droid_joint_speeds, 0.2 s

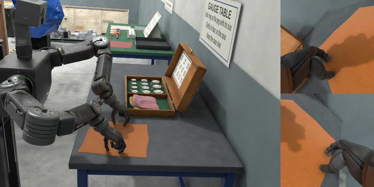R joints 100 62 -114 134 -135 71 -92, 451 -205 15, 0 0 -100, 100 -9 0, 36, tips 13 15 104, 20 64 106, 5 64 105, -8 34 55, -18 33 49. L joints 106 24 -117 120 52 -69 103, 471 26 15, 0 1 -100, -100 9 0, 36, tips 13 -15 104, 20 -63 105, 5 -64 105, -8 -34 56, -18 -33 50. Torso joints 649. Base. Camera 466 -1231 703, 7 92 -39, 100 -5 7

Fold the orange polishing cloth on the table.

[-0.03, -0.02, -0.01, -0.02, -0.03, -0.01, 0.02, 0.55, 0.000, 0.000, 0.000, 0.000, 0.000, 0.000, 0.000, 0.000, 0.000, 0.000, 0.000, 0.000, 0.000, 0.000, 0.000, -0.02, 0.00, -0.01, -0.01, -0.03, 0.00, 0.01, 0.55, 0.000, 0.000, 0.000, 0.000, 0.000, 0.000, 0.000, 0.000, 0.000, 0.000, 0.000, 0.000, 0.000, 0.000, 0.000, 0.000, 0.000, 0.000, 0.00]
